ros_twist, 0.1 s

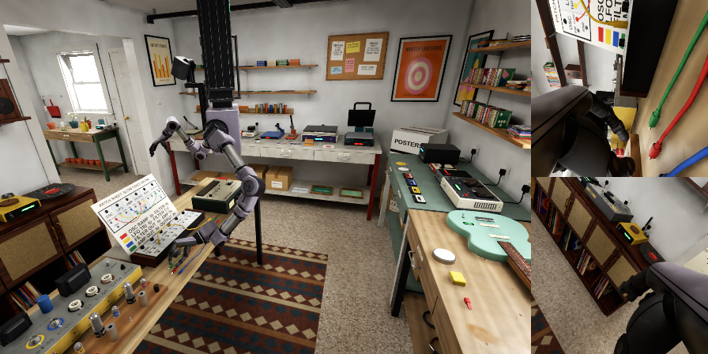R 459 -221 1172, 0 0 -100, 100 0 0, 96, tips 15 -12 123, 26 105 124, 5 106 125, -16 106 122, -40 102 103. L 261 530 868, 39 69 -61, -92 25 -31, 9, tips 15 -30 125, 22 -63 126, 5 -44 74, -11 -40 66, -27 -37 59. Base. Camera -82 1519 1678, -9 -92 -38, -99 11 -3

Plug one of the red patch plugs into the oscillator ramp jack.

right_twist: {linear: {x: 0.000, y: 0.000, z: 0.000}, angular: {x: 0.00, y: 0.00, z: 0.00}}
right_gripper: {position: 0.096}
right_thumb: {thumb_x: 0.000, thumb_y: 0.000, thumb_z: 0.000}
right_index: {index_x: 0.000, index_y: 0.000, index_z: 0.000}
right_middle: {middle_x: 0.000, middle_y: 0.000, middle_z: 0.000}
right_ring: {ring_x: 0.000, ring_y: 0.000, ring_z: 0.000}
right_little: {little_x: 0.000, little_y: 0.000, little_z: 0.000}
left_twist: {linear: {x: 0.000, y: 0.000, z: 0.000}, angular: {x: 0.00, y: 0.00, z: 0.00}}
left_gripper: {position: 0.009}
left_thumb: {thumb_x: 0.000, thumb_y: 0.000, thumb_z: 0.000}
left_index: {index_x: 0.000, index_y: 0.000, index_z: 0.000}
left_middle: {middle_x: 0.000, middle_y: 0.000, middle_z: 0.000}
left_ring: {ring_x: 0.000, ring_y: 0.000, ring_z: 0.000}
left_little: {little_x: 0.000, little_y: 0.000, little_z: 0.000}
cmd_vel: {linear: {x: 0.000, y: 0.000}, angular: {z: 0.00}}
